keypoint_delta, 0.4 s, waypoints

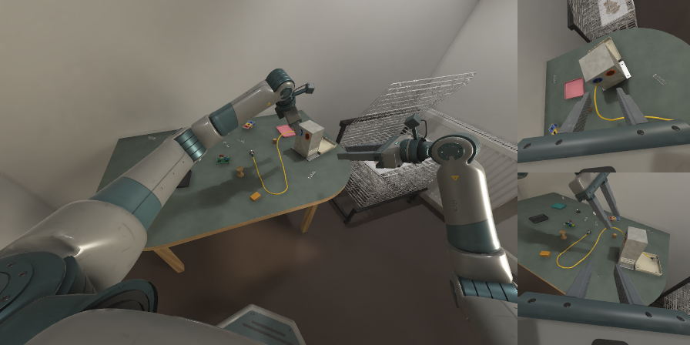R 305 388 484, -55 54 63, 75 0 66, 46. L 157 398 675, 37 81 46, 31 37 -88, 57. Base. Camera 592, 0 71 70, 100 0 0

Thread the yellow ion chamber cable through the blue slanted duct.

R500500500500500500500500500 L466449440501502495499500503 B500500500
